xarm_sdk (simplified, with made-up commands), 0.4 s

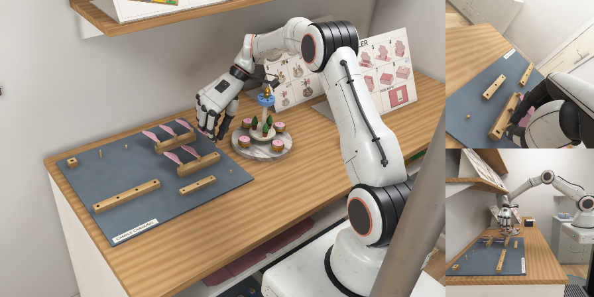R 687 -59 103, 8 5 -100, -7 100 4, 0, tips 30 57 176, 31 81 177, 9 62 106, -14 57 93, -31 55 85. Base. Camera -215 617 898, 63 -49 -60, -59 -80 4
arm.set_servo_cartesian([687.1, -59.4, 103.3, 177.5, 5.0, -176.2])
arm.set_gripper_position(0)
arm.move_thumb(30.1, 57.3, 175.8)
arm.move_index(31.1, 81.5, 177.3)
arm.move_middle(9.0, 61.9, 106.1)
arm.move_ring(-13.9, 56.6, 93.5)
arm.move_little(-30.5, 55.2, 84.8)
base.move(0.0, 0.0, 0.0)

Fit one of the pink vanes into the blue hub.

arm.set_servo_cartesian([693.5, -110.9, 164.8, 176.7, 5.3, -181.5])
arm.move_thumb(30.7, 62.8, 174.0)
arm.move_index(30.6, 76.1, 175.4)
arm.move_middle(9.0, 61.9, 105.9)
arm.move_ring(-14.0, 56.7, 93.5)
arm.move_little(-30.2, 55.2, 84.9)
